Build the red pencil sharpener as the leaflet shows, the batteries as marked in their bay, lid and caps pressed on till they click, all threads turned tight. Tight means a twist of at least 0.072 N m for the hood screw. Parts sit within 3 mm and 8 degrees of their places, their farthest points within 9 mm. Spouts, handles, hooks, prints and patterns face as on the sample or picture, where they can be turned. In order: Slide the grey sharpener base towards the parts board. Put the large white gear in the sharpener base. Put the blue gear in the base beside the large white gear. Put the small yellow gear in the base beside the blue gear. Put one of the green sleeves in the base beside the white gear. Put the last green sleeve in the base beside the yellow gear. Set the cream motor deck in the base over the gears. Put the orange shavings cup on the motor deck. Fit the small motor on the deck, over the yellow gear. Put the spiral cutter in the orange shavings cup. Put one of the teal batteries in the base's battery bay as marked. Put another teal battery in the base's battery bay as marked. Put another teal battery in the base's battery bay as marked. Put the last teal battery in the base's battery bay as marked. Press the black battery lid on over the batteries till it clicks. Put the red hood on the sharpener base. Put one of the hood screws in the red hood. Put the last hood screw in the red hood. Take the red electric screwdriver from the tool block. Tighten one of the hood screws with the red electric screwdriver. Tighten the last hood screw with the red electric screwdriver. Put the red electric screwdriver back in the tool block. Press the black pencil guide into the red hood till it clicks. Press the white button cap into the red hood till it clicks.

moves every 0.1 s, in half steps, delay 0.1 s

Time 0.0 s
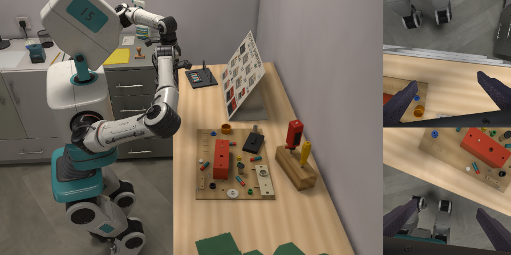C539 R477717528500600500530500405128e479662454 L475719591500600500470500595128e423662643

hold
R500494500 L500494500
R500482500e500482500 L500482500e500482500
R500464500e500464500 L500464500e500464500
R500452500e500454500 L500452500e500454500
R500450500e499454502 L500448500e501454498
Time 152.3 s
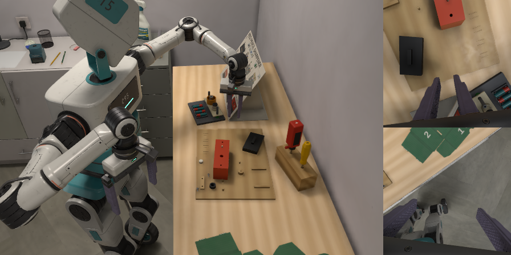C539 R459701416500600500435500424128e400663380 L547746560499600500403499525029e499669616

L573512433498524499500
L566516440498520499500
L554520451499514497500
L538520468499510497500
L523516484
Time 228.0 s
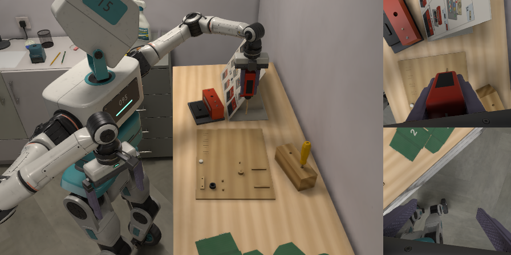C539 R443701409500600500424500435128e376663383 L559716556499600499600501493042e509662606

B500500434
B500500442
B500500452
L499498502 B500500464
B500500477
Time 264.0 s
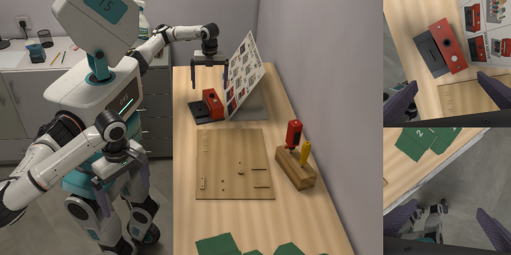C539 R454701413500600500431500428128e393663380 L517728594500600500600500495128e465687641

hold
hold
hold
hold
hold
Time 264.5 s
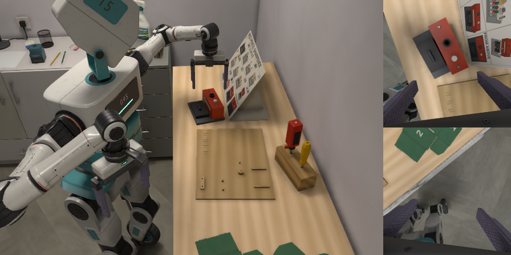C539 R454701413500600500431500428128e393663380 L517728594500600500600500495128e465687641

done
